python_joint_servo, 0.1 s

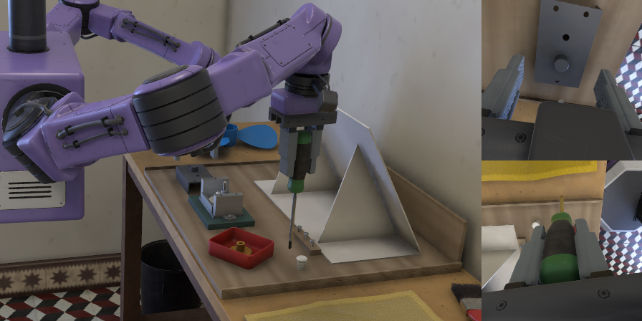R joints 132 58 67 109 -26 -117 -14, 453 -247 1074, 0 1 -100, -98 -20 0, 30. L joints 128 71 47 124 -56 -93 -10, 414 288 907, 0 0 -100, -100 -7 0, 78. Torso joints 710. Base. Camera 30 -1315 1486, 28 90 -34, 96 -27 7
right.servo_j([2.304, 1.008, 1.169, 1.899, -0.451, -2.049, -0.246])
right.gripper.move(0.030)
left.servo_j([2.238, 1.241, 0.819, 2.169, -0.976, -1.627, -0.178])
left.gripper.move(0.078)
torso.move(0.710)
base.move(0.000, 0.000, 0.000)

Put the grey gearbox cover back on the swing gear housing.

right.servo_j([2.305, 1.007, 1.169, 1.900, -0.450, -2.050, -0.245])
right.gripper.move(0.000)
left.servo_j([2.229, 1.238, 0.812, 2.170, -0.994, -1.616, -0.178])
